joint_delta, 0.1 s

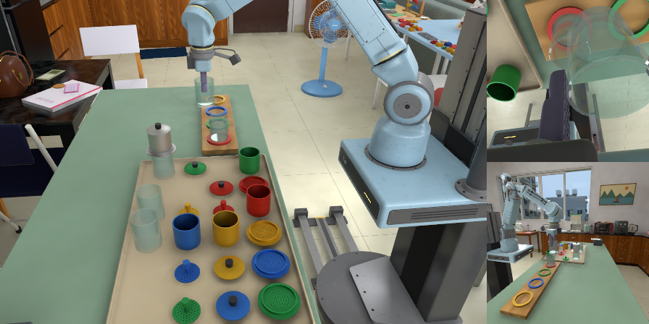R joints 29 35 16 88 -29 68 -29, 585 -180 1012, 0 0 -100, -1 -100 0, 57. Torso joints 519. Base. Camera 587 881 1428, -9 -84 -54, -99 11 0

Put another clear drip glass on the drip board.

R534490497508505501466491 B500500500
